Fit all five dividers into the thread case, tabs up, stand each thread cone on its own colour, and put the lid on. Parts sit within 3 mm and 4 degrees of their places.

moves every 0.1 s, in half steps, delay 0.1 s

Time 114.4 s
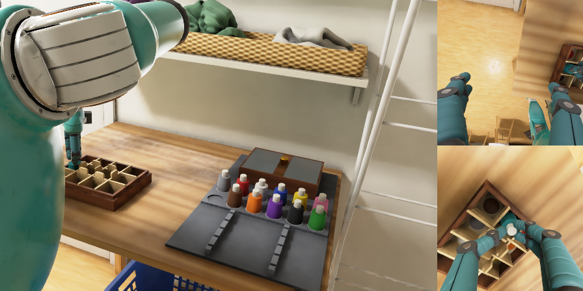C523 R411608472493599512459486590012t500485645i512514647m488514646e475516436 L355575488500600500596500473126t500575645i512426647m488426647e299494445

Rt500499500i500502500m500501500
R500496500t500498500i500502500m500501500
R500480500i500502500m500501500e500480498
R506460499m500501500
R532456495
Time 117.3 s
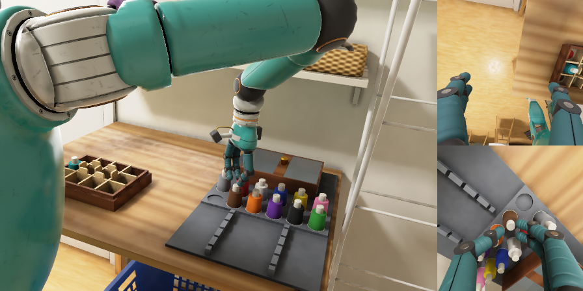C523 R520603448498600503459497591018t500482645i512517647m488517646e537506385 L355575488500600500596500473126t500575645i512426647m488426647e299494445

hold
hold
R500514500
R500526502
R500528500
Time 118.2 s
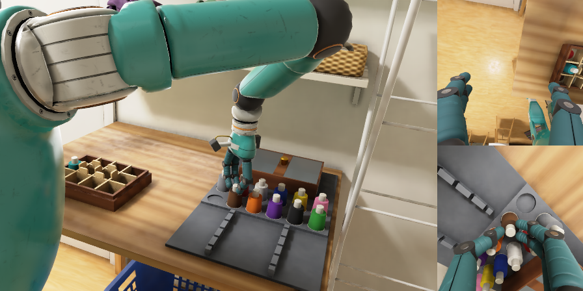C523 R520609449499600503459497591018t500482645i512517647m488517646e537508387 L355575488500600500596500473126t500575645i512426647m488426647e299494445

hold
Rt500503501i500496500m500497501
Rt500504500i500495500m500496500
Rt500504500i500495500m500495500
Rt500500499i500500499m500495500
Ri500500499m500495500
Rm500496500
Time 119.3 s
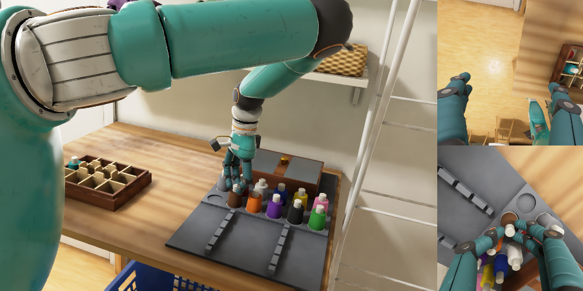C523 R520609449499600503459496591012t500484645i512516647m488510646e537508387 L355575488500600500596500473126t500575645i512426647m488426647e299494445

R500498500t500506498i500494498m500496499
R500482500i500493498
R500460502t500505498m500497499
R496438503i500494498e499466482
R484428502t500505499m500496499
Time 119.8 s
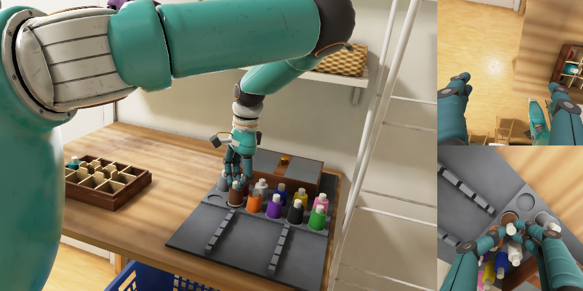C523 R521605449499600503459496591008t500486645i512513646m488509646e537507386 L355575489500600500596500473126t500575645i512426647m488426647e299494445

R458430505t500505498
R428446507t500506498i500496499
R405466511i500495499
R392488511t500506498e474484551
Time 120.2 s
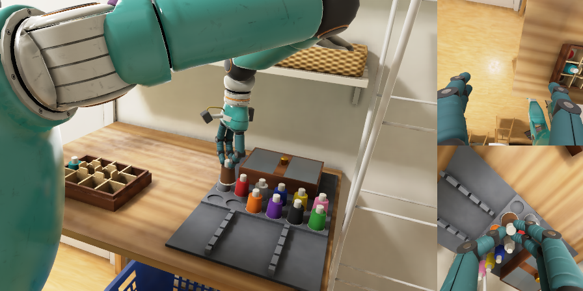C523 R512591449499600504459496591007t500486645i512513646m488508646e536500384 L355575488500600500596500473126t500575645i512426647m488426647e299494445

R390500511m500496498
R390500511t500507498i500494498
R390500511
R392500509m500496499e452496566
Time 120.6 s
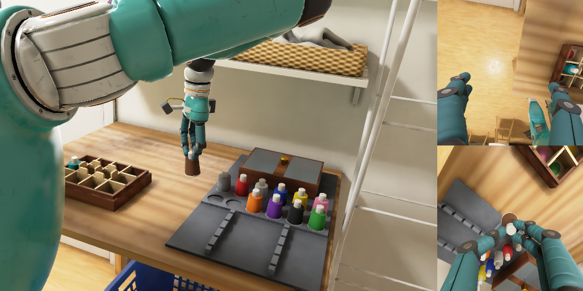C523 R488589452499600503459497591007t500486645i512513647m488507645e529498397 L355575489500600500596500473126t500575645i512426647m488426647e299494445

R390500511t500507497i500493497e444492567
R388500511t500508497m500495499e436494569
R390502511e435500565
R390500511i500492497e429502562
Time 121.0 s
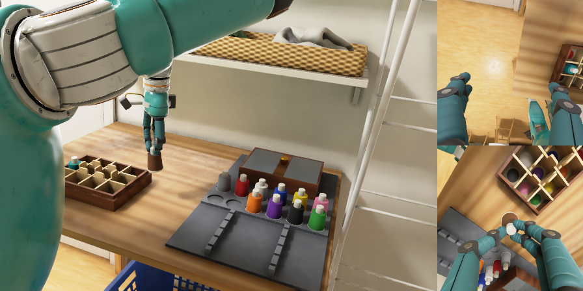C523 R465589454499600503459497591006t500487645i512513646m488507646e517497411 L355575488500600500596500473126t500575645i512426647m488426647e299494445

R391498513e422502559
R390500511t500509496e418504555
R392500511e417508549
R390498511e413506542
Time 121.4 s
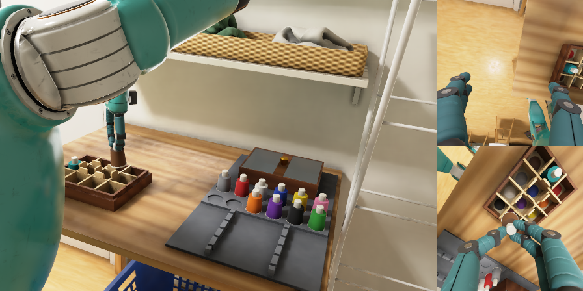C523 R441589456499600503459497591005t500487645i512513646m488506646e501497424 L355575488500600500596500473126t500575645i512426647m488426647e299494445

R395498512e412510536
R400502509e416512529
R412506508e425514524
R428504507
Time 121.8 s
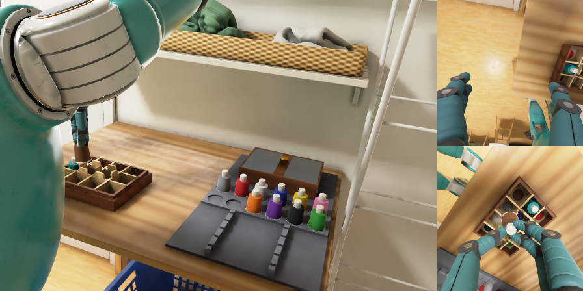C523 R418589459499600503459497591005t500487645i512513646m488506646e482499432 L355575488500600500596500473126t500575645i512426647m488426647e299494445

R450510506
R470512505
R486512502
hold
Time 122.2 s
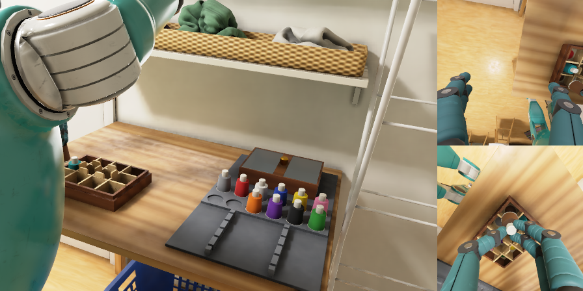C523 R406591460499600503459497591005t500487645i512513646m488506646e471502435 L355575488500600500596500473126t500575645i512426647m488426647e299494445

hold
hold
hold
R504510499499500506500
R506522501498498512500
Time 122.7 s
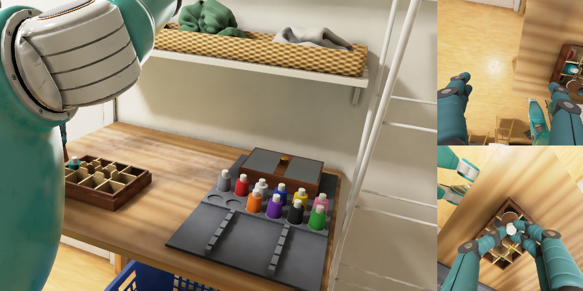C523 R406592460498600503459496591005t500487645i512513646m488506646e471503435 L355575488500600500596500473126t500575645i512426647m488426647e299494445

R504538501500498510500
R502550502501500504500
R500556500e491530505
R498552498
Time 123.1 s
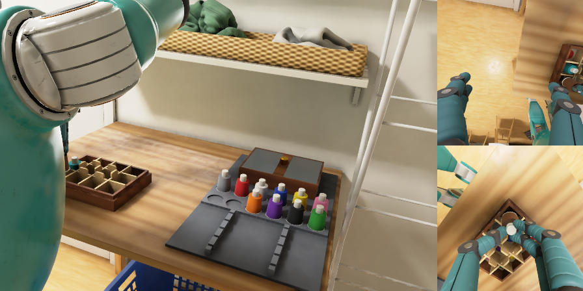C523 R407599460492600503459495591005t500487645i512513646m488506646e474509436 L355575488500600500596500473126t500575645i512426647m488426647e299494445

R500538498
R502526500
hold
R498502500
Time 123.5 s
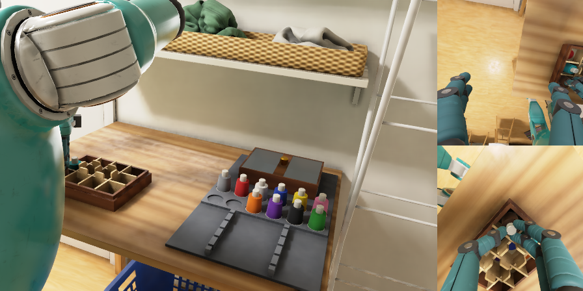C523 R407608460492600503459495591005t500487645i512513646m488506646e473514437 L355575488500600500596500473126t500575645i512426647m488426647e299494445

R498500500
hold
Rt500506498i500493498m500497499
Rt500502499i500498499m500499499
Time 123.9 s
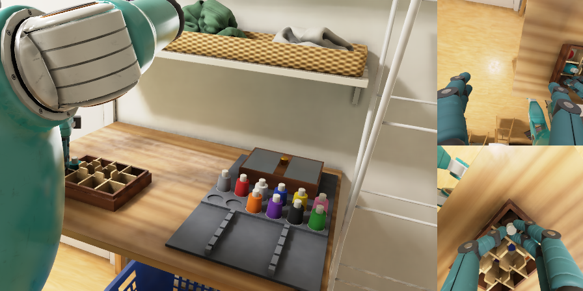C523 R406609460492600503459494591005t500487645i512513646m488506646e472514437 L355575488500600500596500473126t500575645i512426647m488426647e299494445

Rt500499500i500501500m500501500
Rt500498500i500502500m500502500
Rt500497500i500503500m500504500
Rt500496500i500504500m500504500
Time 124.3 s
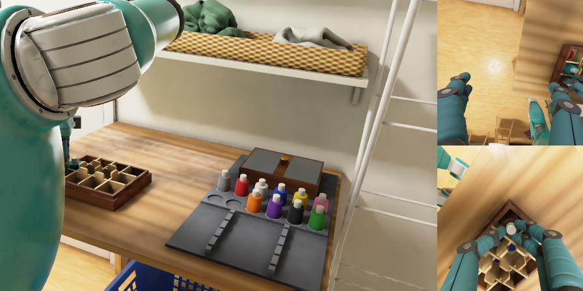C523 R407609460492600503459494591010t500485645i512515647m488508646e472514437 L355575488500600500596500473126t500575645i512426647m488426647e299494445

Rt500498500m500504500
Ri500501500m500502500
R500496500m500506500
R502478500t500499500
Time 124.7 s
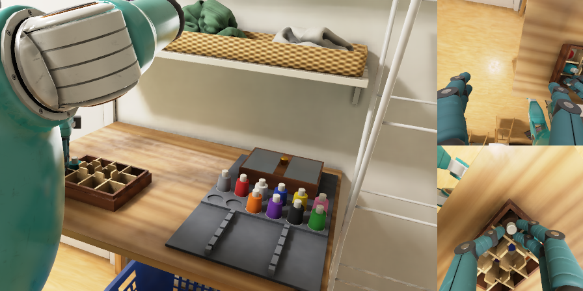C523 R407608460492600503459494591015t500482645i512518647m488512646e472514437 L355575488500600500596500473126t500575645i512426647m488426647e299494445

R508460499m500505501
R532456497
R562464492e558464483
R589476488e575468476
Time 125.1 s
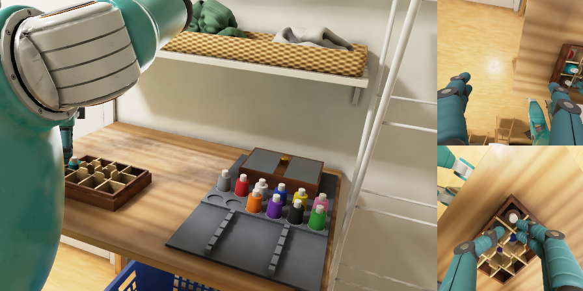C523 R411601460492600503459494591019t500482645i512518647m488517647e476510436 L355575488500600500596500473126t500575645i512426647m488426647e299494445

R605486486e586474468
R609498485498500498500
R609498485
R611502485499500496500
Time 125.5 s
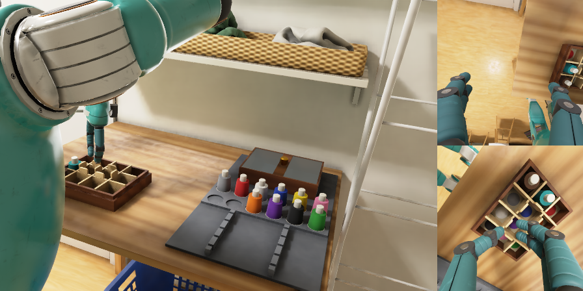C523 R433598457493600503459495591019t500482645i512518647m488517647e494504429 L355575488500600500596500473126t500575645i512426647m488426647e299493445

R611500485e577488449
R611500485e571486446
R609498487500500498500
R611500487
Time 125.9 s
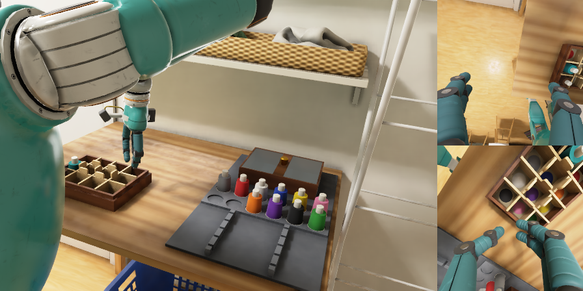C523 R457598454494600503459495591019t500482645i512518647m488517647e512502418 L355575488500600500596500473126t500575645i512426647m488426647e299494445

R611500485499500496500
R611502485
R611500487e548496434
R611500487502500498500e540494435
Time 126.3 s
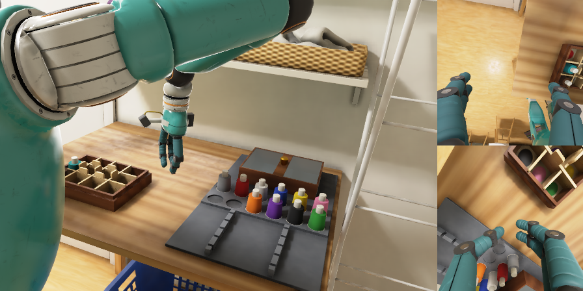C523 R482598450496600503459496591019t500482645i512518647m488517647e526502404 L355575488500600500596500473126t500575645i512426647m488426647e299494445

R609500487
R609500487499500496500
R611502485
R607502487
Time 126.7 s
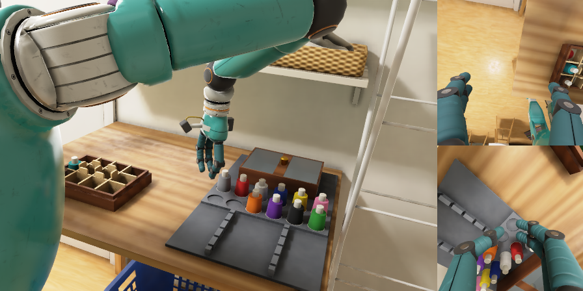C523 R505598447497600503459496591019t500482645i512518647m488517647e534501390 L355575488500600500596500473126t500575645i512426647m488426647e299494445

R605504488502500498500e517502455
R593506487e511502468
R577510490
R552522494
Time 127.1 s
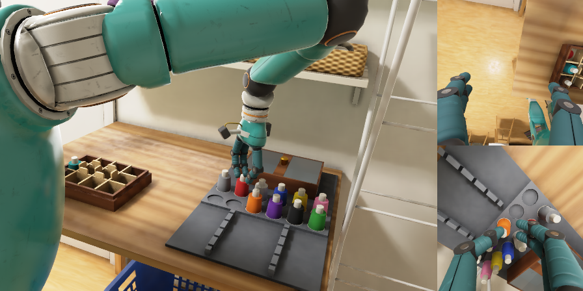C523 R527599445498600504459496591019t500482645i512518647m488517647e538502380 L355575488500600500596500473126t500575645i512426647m488426647e299493445

R532526497
R514518498
hold
hold
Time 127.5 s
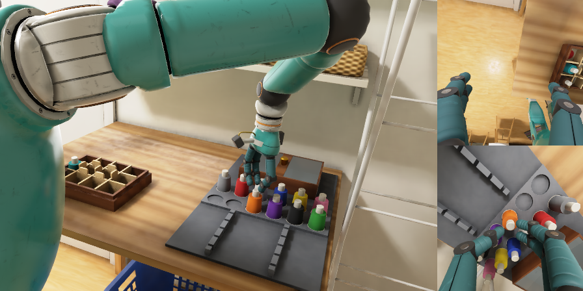C523 R533603444498600504459496591019t500482645i512518647m488517647e539505379 L355575488500600500596500473126t500575645i512426647m488426647e299494445

hold
hold
R500514500
R498526498
R500526498
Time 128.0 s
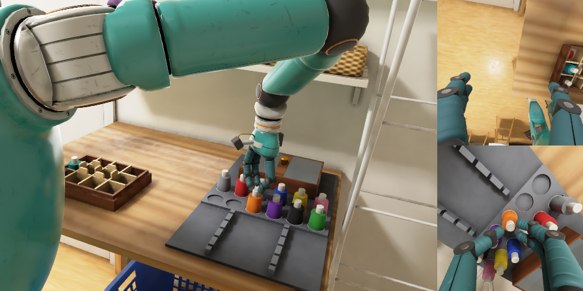C523 R533605444498600503459496591019t500482645i512518647m488517647e539505379 L355575488500600500596500473126t500575645i512426647m488426647e299493445

R500518500
R500510500
R500504500
hold
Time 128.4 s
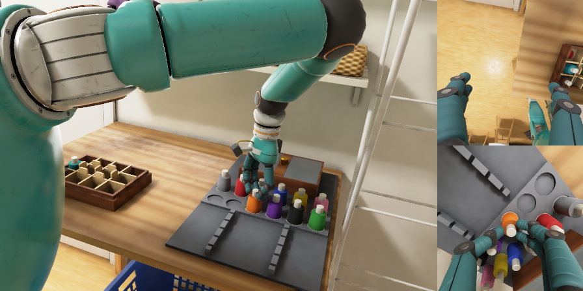C523 R532608444498600504459496591019t500482645i512518647m488517647e539507381 L355575488500600500596500473126t500575645i512426647m488426647e299493445

hold
Rt500504500i500495500m500495500
hold
Rt500504500i500495500m500495500
Rt500499500i500500499m500495500
Rt500499500i500500499m500495500
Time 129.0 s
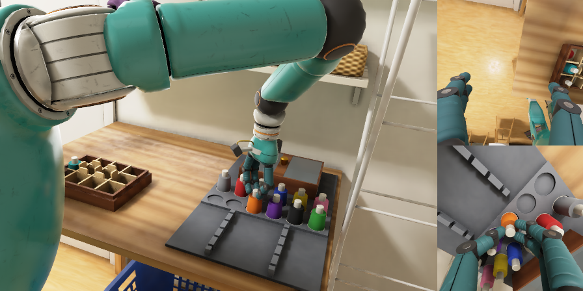C523 R532608444498600504459496591013t500484646i512516647m488512646e539507381 L355575488500600500596500473126t500575645i512426647m488426647e299494445

Rm500495500
Rt500505498i500496499m500499499
Rt500509497i500494498m500497498
Rt500512496i500492498m500495498
Rt500509497m500494498
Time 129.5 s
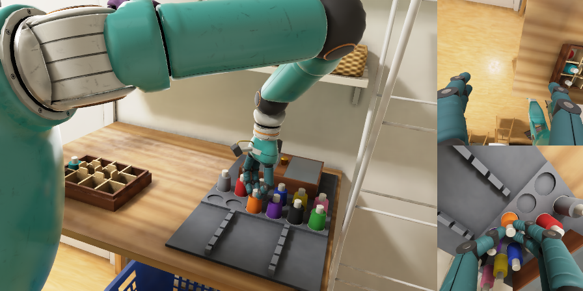C523 R533609444498600504459496591008t500486645i512512645m488511646e539507381 L355575488500600500596500473126t500575645i512426647m488426647e299494445

R500492500m500493498
R500474500t500508497i500495498m500492497
R496450503t500507498i500496499m500493498
R492432503t500505498i500497499m500495498
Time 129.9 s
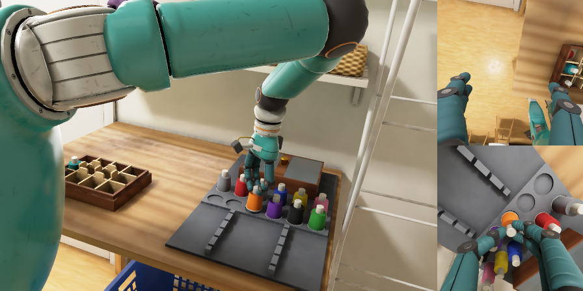C523 R533605444498600503459496591007t500486645i512511646m488511646e539506380 L355575489500600500596500473126t500575645i512426647m488426647e299494445

R477428510e495466491
R450434518
R425454526
R408478531
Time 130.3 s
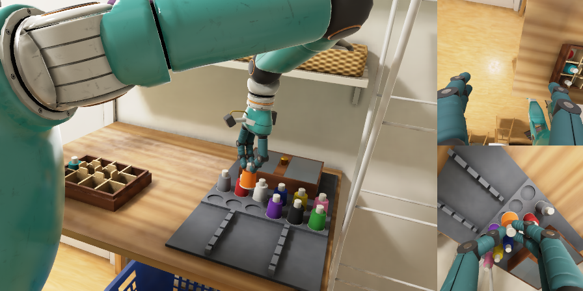C523 R525590446498600504459496591008t500486645i512511646m488511646e538500377 L355575488500600500596500473126t500575645i512426647m488426647e299493445

R400496534
R396500536e472492565
R398500534e464492570
R398500534e460496571
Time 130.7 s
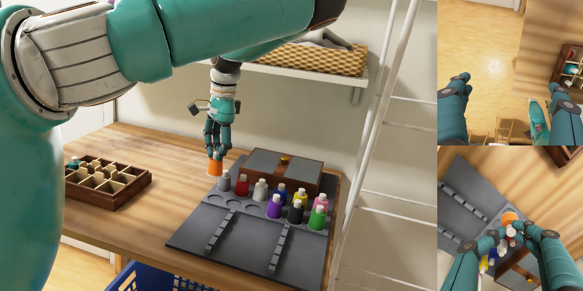C523 R504589454499600503459496591008t500486645i512511646m488511646e534498389 L355575488500600500596500473126t500575645i512426647m488426647e299494445

R398498534e456498570
R398502534e450498571
R398500536e444498569
R398500536
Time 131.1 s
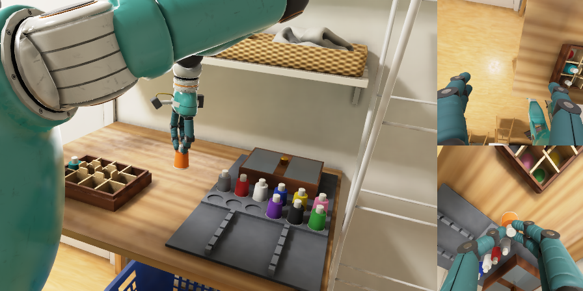C523 R481589461499600503459496591008t500486645i512511646m488511646e524497404 L355575488500600500596500473126t500575645i512426647m488426647e299494445

R398498534
R398500534
R398500534e426506558
R400502534e420504555
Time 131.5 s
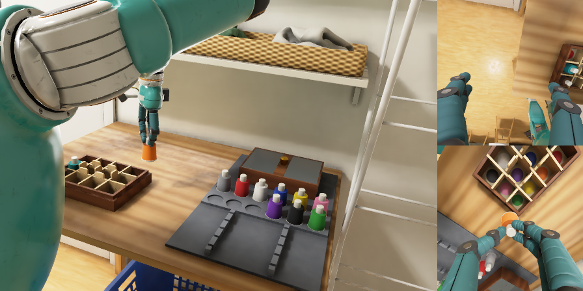C523 R459589468498600503459496591008t500486645i512511646m488511646e511499418 L355575488500600500596500473126t500575645i512426647m488426647e299494445

R402500534
R404500533
R414500530
R427506524
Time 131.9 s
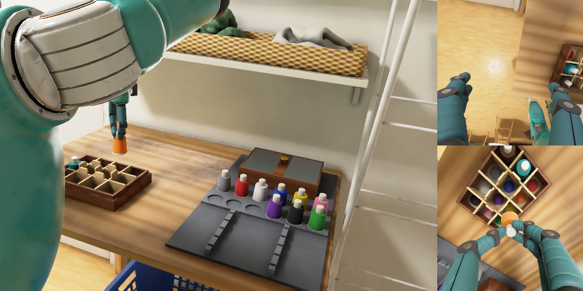C523 R436589476498600503459497591008t500486645i512511646m488511646e490502431 L355575489500600500596500473126t500575645i512426647m488426647e299494445

R444508519e448510518
R464514514
R479512507
hold
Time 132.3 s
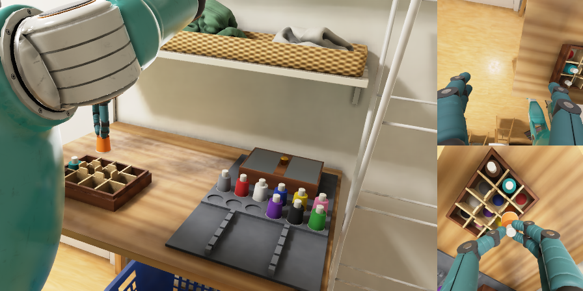C523 R427591479498600503459497591008t500486645i512511646m488511646e482504433 L355575488500600500596500473126t500575645i512426647m488426647e299494445

R498500502
hold
hold
hold
R500512500502500498500
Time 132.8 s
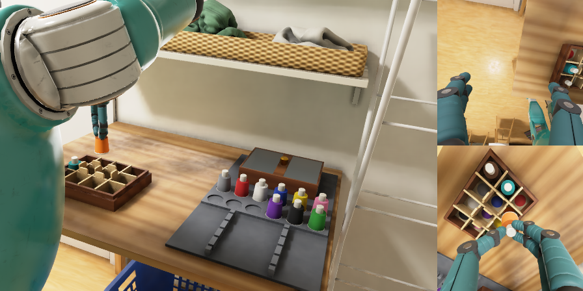C523 R427592479498600503459496591008t500486645i512511646m488511646e481505434 L355575488500600500596500473126t500575645i512426647m488426647e299494445

R500524500
R500540498502502498500
R500550500
R500556500
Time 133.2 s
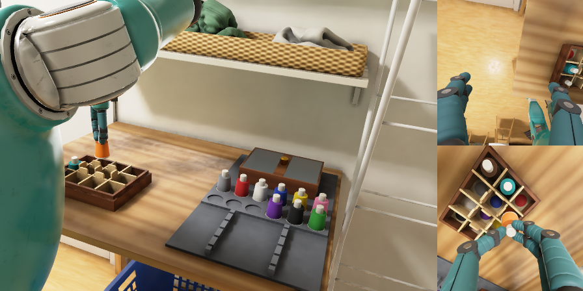C523 R427597479500600504459496591008t500486645i512511646m488511646e480507435 L355575488500600500596500473126t500575645i512426647m488426647e299494445

R500552500
R500540500
R500524500
R500510500
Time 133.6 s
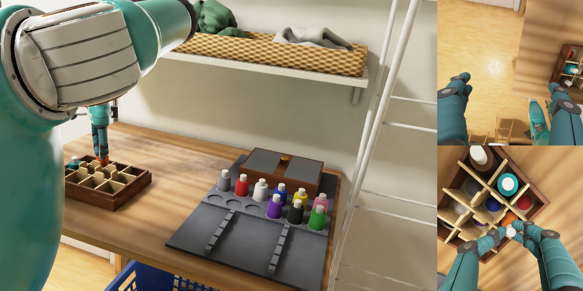C523 R427607480500600504460496591008t500486645i512511646m488511646e479515436 L355575488500600500596500473126t500575645i512426647m488426647e299494445

hold
hold
hold
Rt500502499i500498499m500497499
Rt500501500i500499500m500499500
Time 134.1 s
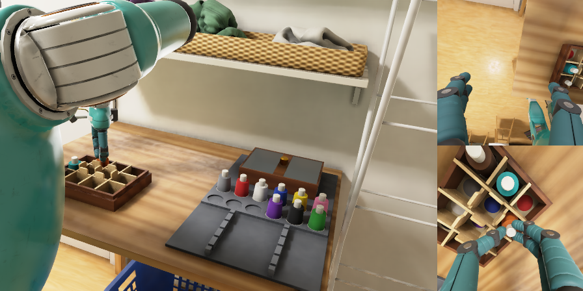C523 R427609480500600505460496591008t500486645i512511646m488511646e478515436 L355575488500600500596500473126t500575645i512426647m488426647e299494445

Rt500499500i500502500m500502500
Rt500497500i500503500m500503500
Rt500497500i500504500m500504500
hold
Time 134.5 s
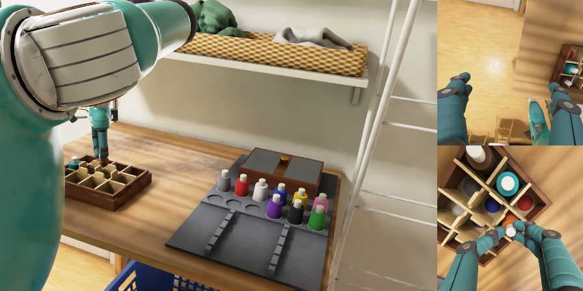C523 R427609480500600505460496591012t500483645i512513646m488513647e479515436 L355575488500600500596500473126t500575645i512426647m488426647e299494445

hold
Ri500502500m500502500
R500490500m500502500e500486498
R502470500i500502501e504472497
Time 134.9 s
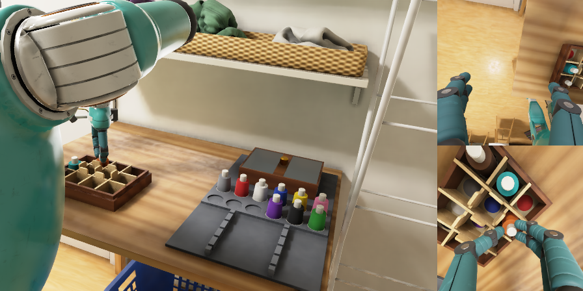C523 R427608479500600504460496591017t500482646i512516646m488516647e479515436 L355575488500600500596500473126t500575645i512426647m488426647e299494445

R515456494
R542458485
R571466477
R592482467e582468465
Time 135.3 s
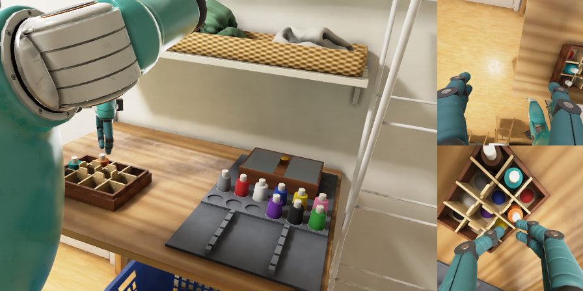C523 R433600478500600505460495591018t500482646i512517647m488517647e483509434 L355575489500600500596500473126t500575645i512426647m488426647e299494445

R602492464e585474458
R602496466e584482455
R604500464498500500500e581488451
R604500464e579490447
